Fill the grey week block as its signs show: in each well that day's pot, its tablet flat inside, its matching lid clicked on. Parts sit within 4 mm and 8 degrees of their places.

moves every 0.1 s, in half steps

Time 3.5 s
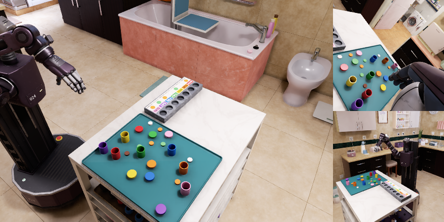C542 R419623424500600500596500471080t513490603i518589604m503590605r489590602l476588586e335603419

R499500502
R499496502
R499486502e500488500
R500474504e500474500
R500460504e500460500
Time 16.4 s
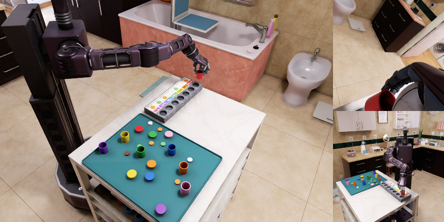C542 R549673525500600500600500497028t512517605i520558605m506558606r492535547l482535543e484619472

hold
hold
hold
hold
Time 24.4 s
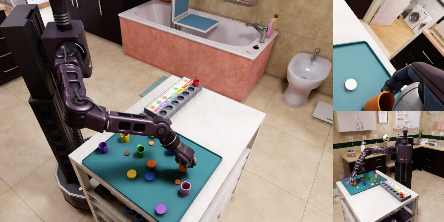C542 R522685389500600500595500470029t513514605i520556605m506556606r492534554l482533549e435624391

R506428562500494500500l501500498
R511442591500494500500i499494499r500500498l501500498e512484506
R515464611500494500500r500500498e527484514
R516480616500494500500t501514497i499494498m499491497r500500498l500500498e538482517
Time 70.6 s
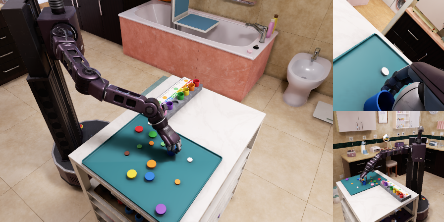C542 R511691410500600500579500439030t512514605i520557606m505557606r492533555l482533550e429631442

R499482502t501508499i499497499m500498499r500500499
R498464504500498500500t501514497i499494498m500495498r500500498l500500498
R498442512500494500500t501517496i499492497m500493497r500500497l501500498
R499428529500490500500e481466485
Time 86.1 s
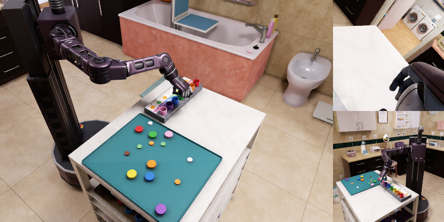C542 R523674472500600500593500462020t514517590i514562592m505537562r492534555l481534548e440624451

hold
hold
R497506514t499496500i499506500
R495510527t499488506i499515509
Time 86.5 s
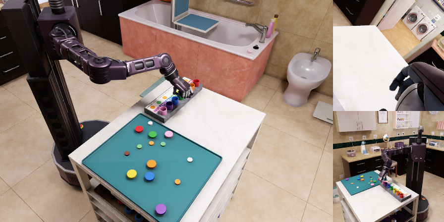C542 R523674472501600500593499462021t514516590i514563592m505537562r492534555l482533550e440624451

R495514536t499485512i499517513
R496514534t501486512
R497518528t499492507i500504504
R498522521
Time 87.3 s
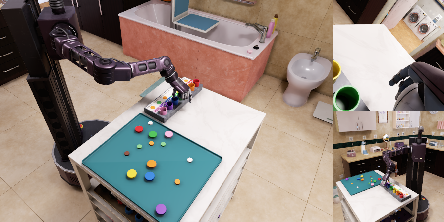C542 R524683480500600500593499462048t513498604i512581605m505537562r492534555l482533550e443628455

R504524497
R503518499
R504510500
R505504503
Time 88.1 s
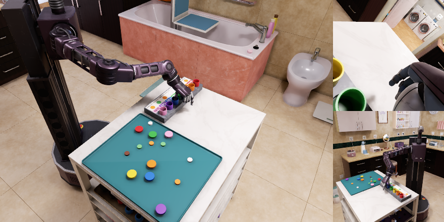C542 R526687480500600500593500462049t512496604i512581605m505537562r492534555l482533550e445630457

hold
R498500504
R497482501
R496460498t500501500e496476491
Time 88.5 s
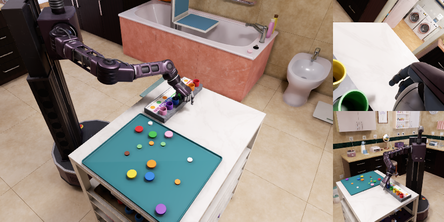C542 R526687481500600500592500462047t513498604i512581605m505537562r492534555l482533550e445630458

R495434488500500500500
R488424476t499500500
R482444461
R479474453t500499500
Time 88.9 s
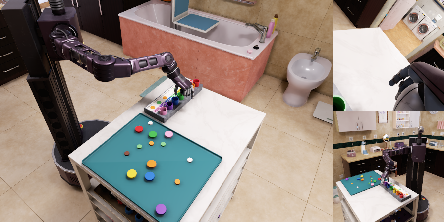C542 R525674477500600500593500462047t513498604i512581605m505537562r492534555l482533550e443624454

R484494465
hold
hold
hold
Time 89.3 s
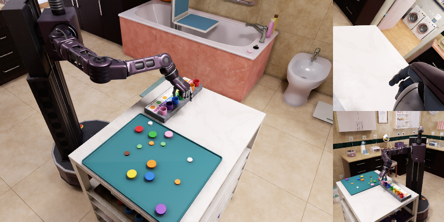C542 R523674472500600500593500462048t513498604i512581605m505537562r492534555l482533550e440624451

R489500490500502500500t500505497i500493492
R478504473500504500500t500511490i500488486
R462506451500508500500t500511487
R451508439500510500500t500509490i501491494
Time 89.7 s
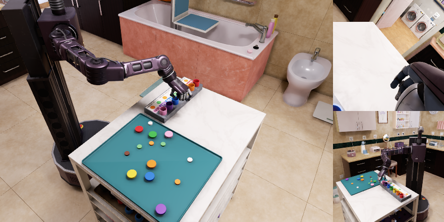C542 R520675467500600500592500460032t513508595i513569593m505537562r492534555l482533550e436624448

R441508422500512500500t500508495i500497499
R436510415500512500500i500495500
R434510410500512500500t500502499i500498499
R431512411500512500500t500503499i500496498m500500498r500500498l500500498
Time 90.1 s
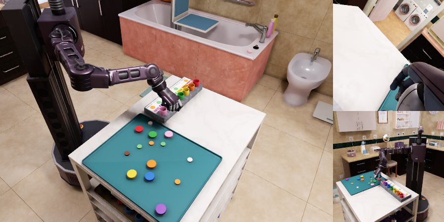C542 R508677451500600500588500452022t513515590i513563592m505537562r492534555l482533550e424625439

R431512411500512500500t500498500i500499500m500500501r500500501l500500501
R432514409499512502500t500501500i500497500m500500499r500500499l500500499
R436520411499514502500t500499501i500500501m500500501r500500501l500500501
R439532417500514500500t500503500i500497500m500500499r500500499l500500499
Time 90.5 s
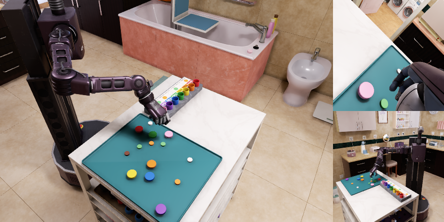C542 R496680433500600500584500445020t513516590i514561591m505537562r492534555l482533549e410625432

R450548436500512500500t501500500i500499500m500500501r500500501l500500501
R466556458500510500500t501501500i500501500
R483550480
R495538493500504500500
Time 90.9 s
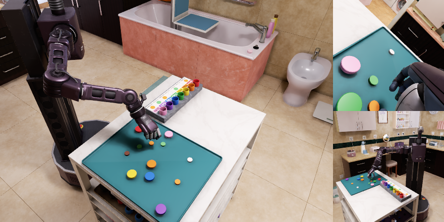C542 R488690423500600500580500440019t514517590i514561591m505537562r492534556l482533550e404626431

R500522500
hold
hold
hold
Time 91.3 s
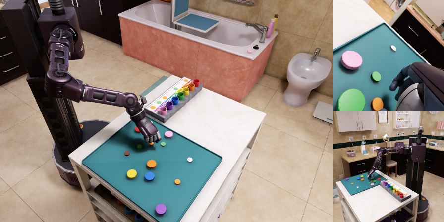C542 R488693422500600500579500439019t514517591i514562591m505537562r492534556l482533550e405626431

R499516502
R501534503497500501500
R499540502
R501530503
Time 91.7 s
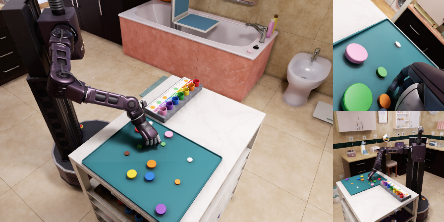C542 R488699422500600499579500439019t514517591i514562591m505537562r492534556l482533550e407627432

R499516502
hold
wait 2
Rt500505500i500495500
hold
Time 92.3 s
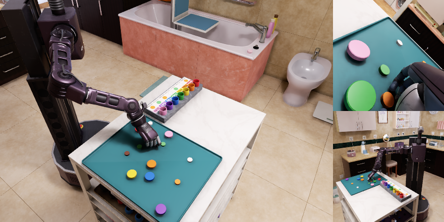C542 R488700422500600499579500439018t514518591i514561591m505537562r492534556l482533550e408628432

Ri500495500
Rt500502500i500495500
Rt500502500i500495500
Ri501495500
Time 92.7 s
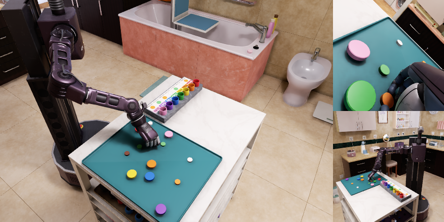C542 R488700422500600499579500439010t514522591i515554592m505537562r492534556l482533550e408628432

Rt500502500i500497500
Rt500501499i500498499m500500499r500500499
R499500502t501503498i501497498m500500497r500500497l501500498
hold
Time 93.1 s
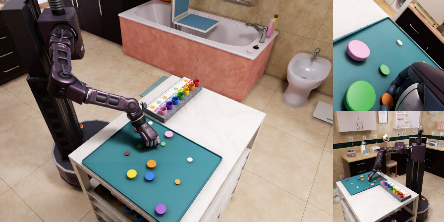C542 R488700422500600499579500439009t514523590i515553592m505537561r492534555l482533550e408628432

R499492502t501504499i501495498m500500497
R499474502500498500500m500500497r500500498l500500498
R501452507500496500500t500503499r500500498
R504430518500492500500m500500497r500500498l500500498
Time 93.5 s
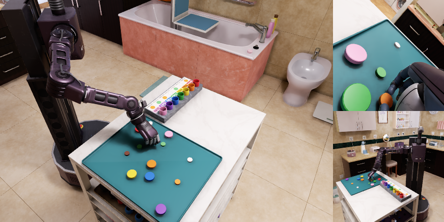C542 R488696422500600499580500440008t515523591i515552592m505537557r492534552l482533547e406627431

R511424539500488500500
R520428566500484500500m500500498r500500498l500501498
R528446593500484500500
R533468607500484500500
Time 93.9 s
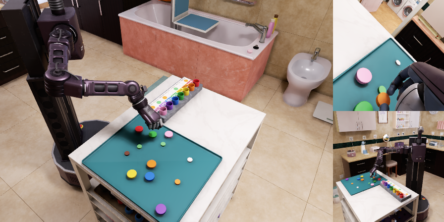C542 R492682434500600499585500447008t515524591i515552591m505537555r492534550l482534545e406625431

R534486612500484500500i500497499m500501499r500501499l500501499
R533496614502484501500i500496498e554500517
R532502609502484501500e557500520
R526508594500486500500t499501499i500497499m500500501r500501500e552500522
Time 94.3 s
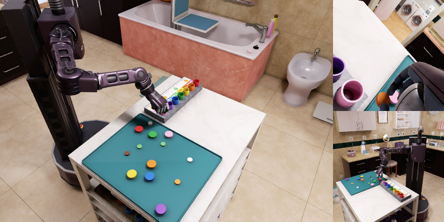C542 R498681455500600500590500457008t515524591i515552592m505538554r492535549l482535544e417625435

R519516568500488500500m500499502r500500501l501499501
R510522537
R502524514m500500502r500500501
hold
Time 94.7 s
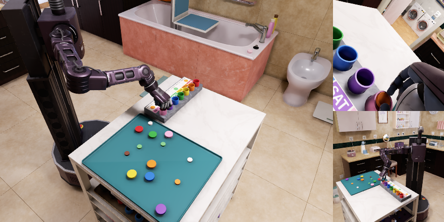C542 R501685464499600500592500461007t514524590i515551592m505537556r492535550l482534545e422627438

Rt501502499i501497499r500500501l500500501
hold
R499498502500498500500t500504501i500496501m500499506r500499505l500499505
Rt500504501i500496501
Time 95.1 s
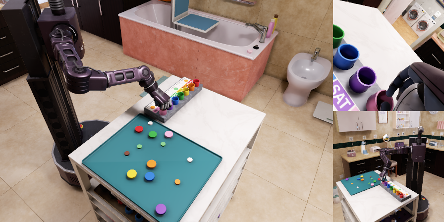C542 R500685464500600500592500462003t515526590i516548591m505537558r492534552l482533547e422627438

Ri500496501m500500504
Rt500504500i501496499
R499494502t500493500i499511500
R499482502t499487500i498517499
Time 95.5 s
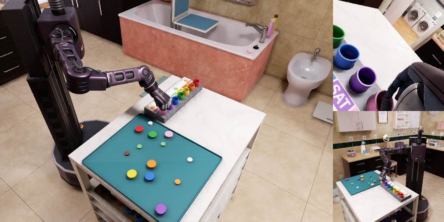C542 R501685464500600500593500462000t515529591i516546592m505537562r492534555l482533550e422627438

R500466500
R505450491
R513444480
R526456462
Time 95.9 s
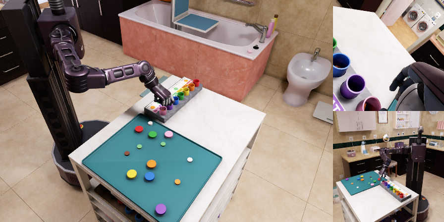C542 R502677462500600500593500462019t514517591i514561591m505537562r492534555l482533550e421625437

R534474452
R533490454
R524496463
R513498480
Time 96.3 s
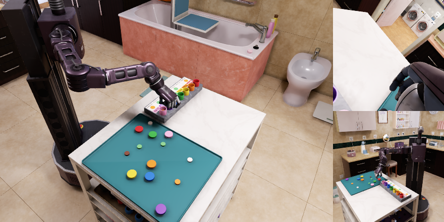C542 R508674454499600500593501462019t514517591i514561591m505537562r492534555l482533550e423624438

hold
hold
R494502515t500498500i500503500
R492506528t499489504i499514507
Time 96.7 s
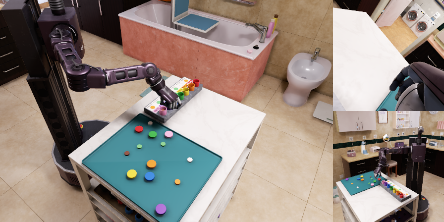C542 R508674453500600500593500462020t514517591i514562591m505537562r492534555l482533550e423624438

R493510535t499486510i499516513
R496510534t499485512
R497512532t500491508i500506505
R499512529i500503502
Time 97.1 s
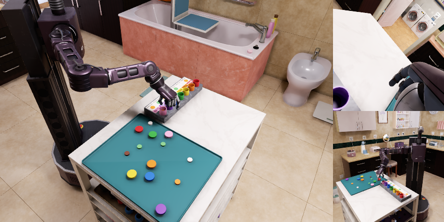C542 R508676459500600500593500462045t513500603i513579604m505537562r492534555l482533550e424625439

R503516524t500498501
R506520519
R508524511
R506526505
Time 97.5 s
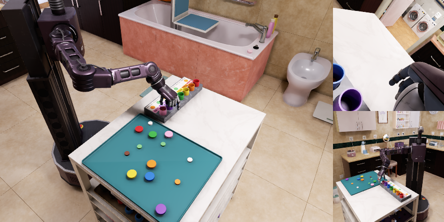C542 R509680463499600500593500462048t513498604i513581605m505537562r492534555l482533550e427626441

R506528501
R504528500
R504524500
R503526499
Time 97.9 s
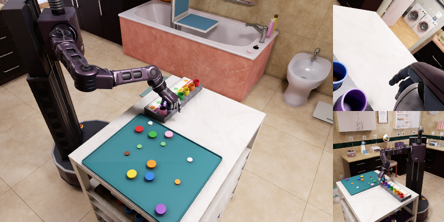C542 R510683463500600500593501462050t512496603i513581605m505537562r492534555l482533550e428627442

R501528498t501503501
R499528497
R497528492t502505501
R497528489t502506501
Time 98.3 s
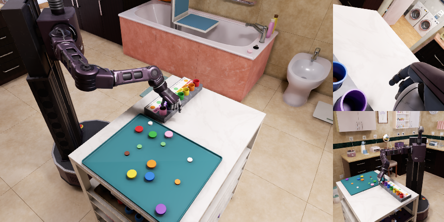C542 R510684463498600502593503463052t512494603i513581605m505537562r492534555l482533550e429627442

R495528484
R495528484t500507501
R495528484t498508501
R497526485t495509501
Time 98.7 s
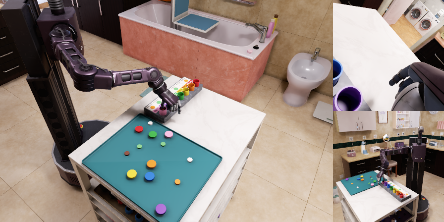C542 R510684461498600503593503462052t519494603i513581605m505537562r492534555l482533550e428628441

R497512489t494510501
R497490492t491509501
R499440497t498499500
R496422491t500496500
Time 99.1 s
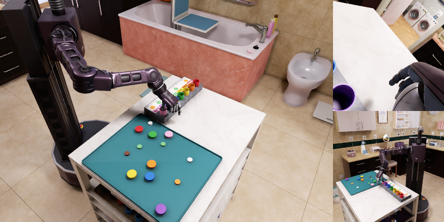C542 R510682458499600500593501462044t512502605i513581605m505537562r492534555l482533550e426627440

R492440476
R492468464
R492490471
hold
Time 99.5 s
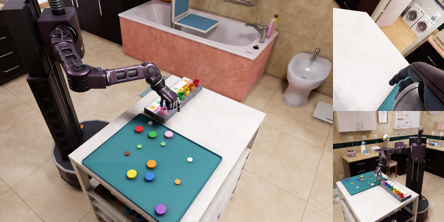C542 R508674453500600500593500462047t513498604i513581605m505537562r492534555l482533550e423625438

hold
hold
R499500502
R499500502
R502504514
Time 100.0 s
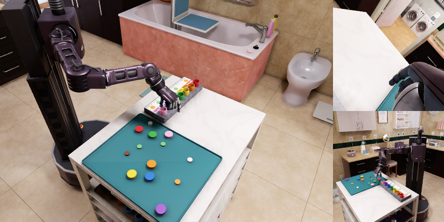C542 R508674453500600500593500462047t513498604i513581605m505537562r492534555l482533550e423625438

R504510527
R507518539e518498509
R507524544
R506536537
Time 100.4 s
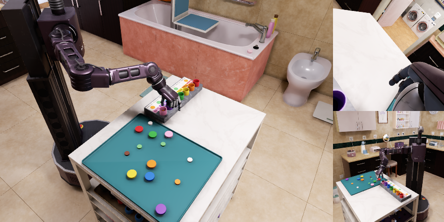C542 R510677459500600500593500462047t513498604i513581605m505537562r492534555l482533550e426625440

R503546524
R501542512
R500530504
R498518504
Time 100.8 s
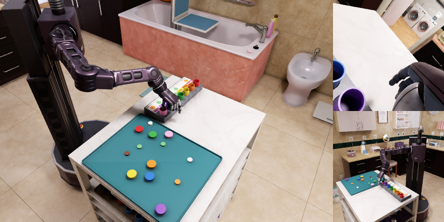C542 R510685462499600500593501462047t513498604i513581605m505537562r492534555l482533550e428627442

R500510504
R500506504
R498506504
hold
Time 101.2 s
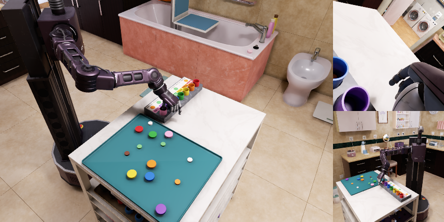C542 R510687462500600500593500462047t513498604i513581605m505537562r492534555l482533550e429628442

hold
Rt500499499
hold
hold
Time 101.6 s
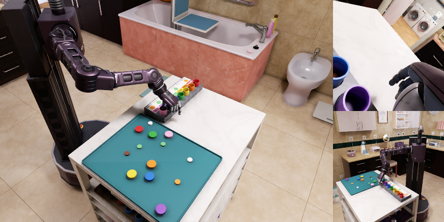C542 R510687462499600500593500462048t513498604i513581605m505537562r492534555l482533550e429628442

hold
hold
hold
hold
R498500499
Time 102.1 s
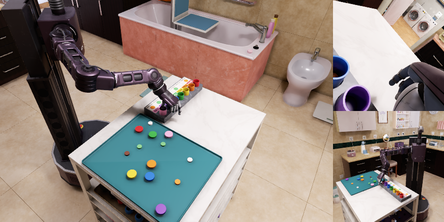C542 R510687462500600500593500462048t513498604i513581605m505537562r492534555l482533550e429628442

R497500496
R497500489
R497500485
R497494489
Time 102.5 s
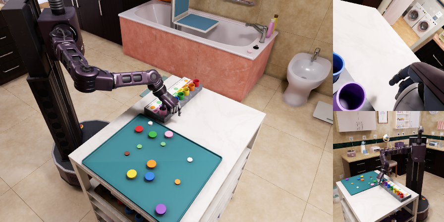C542 R510687460499600500593501462048t513497603i513581605m505537562r492534555l482533550e428628441

R498490499
R501490512
R502496519
R501504516
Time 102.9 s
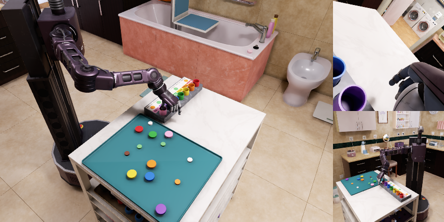C542 R510686462500600500593500462048t513497603i513581605m505537562r492534555l482533550e428628442

R499508506
R497508496
R496502491
R495500488
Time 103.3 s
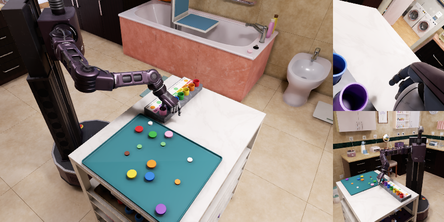C542 R510687461499600500593501462049t513497603i513581605m505537562r492534555l482533550e428628442

R496500487
R497504487
R496506491t500501501
R498510499
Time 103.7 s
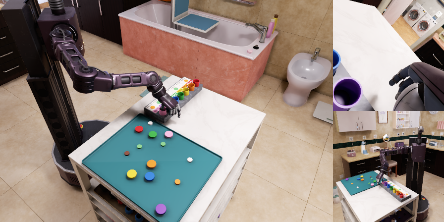C542 R509688459499600500593501462048t513498604i513581605m505537562r492534555l482533550e427628441

R501506507
R502486510
R500460504
R498432495
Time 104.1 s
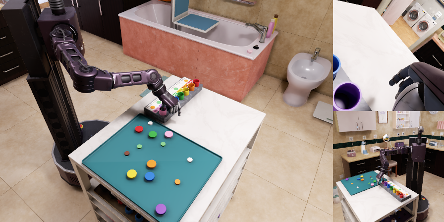C542 R510684459500600500593500462048t513498604i513581605m505537562r492534555l482533550e427628441

R496418487
R493436470
R491466457
R492490467
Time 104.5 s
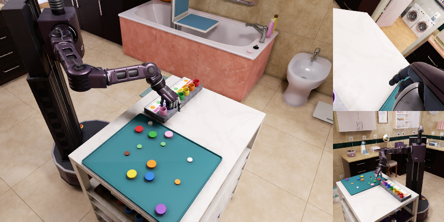C542 R509674453500600500593500462048t513498604i513581605m505537562r492534555l482533550e424625439

R496496487
hold
hold
R499498502
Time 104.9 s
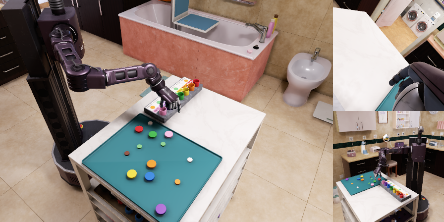C542 R509674452500600500593500462048t513498604i513581605m505537562r492534555l482533550e423625438

R494500495t500504496i500492492
R483502485t500510489i500488486
R468506470500502500500t500510487i501490488
R451508455500504500500t500509490i501491494
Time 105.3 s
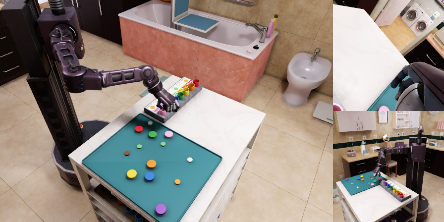C542 R505675448500600500592500462030t513509593i513568592m505537562r492534555l482533550e420625437

R439512439500504500500t500509495i500497498
R428512429500504500500t500503498i500495499
R425514423500506500500t500501499i500499499
R423514422500506500500t500502499i500496499m500500499r500500499l500500499
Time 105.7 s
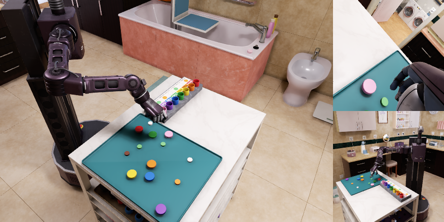C542 R491678434500600500591500458023t513514590i514563591m505537562r492534555l482533550e406624431

R425522423500506500500t500499500i500499500m499500500r500500501l500500499e422500485
R426530426500506500500t500502500i500497500m500500499r500500499
R435544437t500500501i500500501m500500501r500500501l500500501
R454554454500504500500t500503500i500497500m500500499r500500499l500500499
